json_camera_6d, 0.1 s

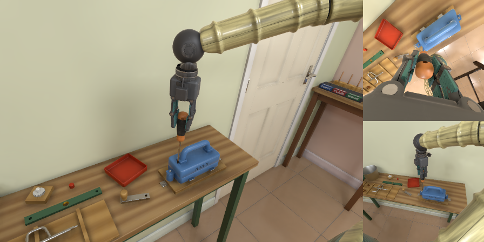R 2 -1 686, -8 85 52, 96 20 -19, 33. Base. Camera 1514, 7 -84 -53
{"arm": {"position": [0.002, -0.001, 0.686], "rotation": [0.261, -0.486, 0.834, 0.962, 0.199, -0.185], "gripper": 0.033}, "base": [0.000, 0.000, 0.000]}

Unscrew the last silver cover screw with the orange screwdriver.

{"arm": {"position": [-0.018, 0.000, 0.690], "rotation": [0.676, -0.338, 0.655, 0.732, 0.405, -0.548], "gripper": 0.000}, "base": [0.000, 0.000, 0.000]}
